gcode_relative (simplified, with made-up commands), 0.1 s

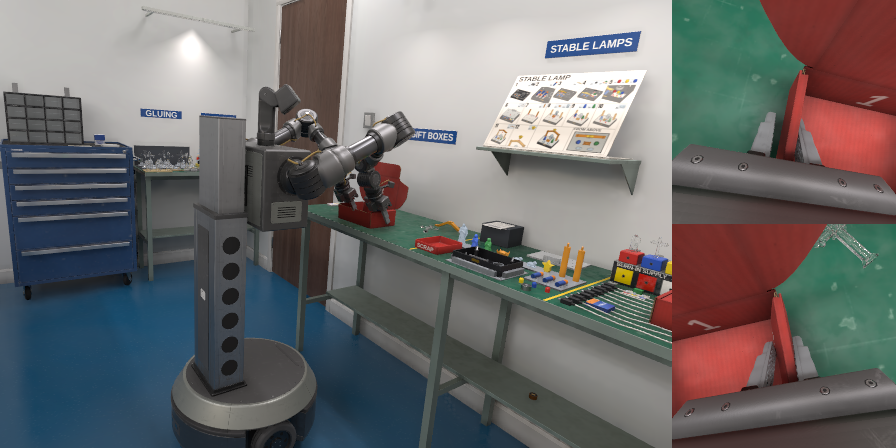R 573 -94 31, 53 1 -85, 2 -100 0, 25. L 566 114 31, 53 1 -85, 2 -100 0, 24. Base. Camera -667 -1408 418, 58 78 -23, 81 -58 7

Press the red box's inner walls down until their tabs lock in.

T1 G91 G1 X7.9 Y-6.4 Z2.1 A-2.6 B-0.4 C-1.4 S30.5
T2 G91 G1 X7.7 Y0.7 Z1.5 A2.6 B-0.1 C2.0 S30.1
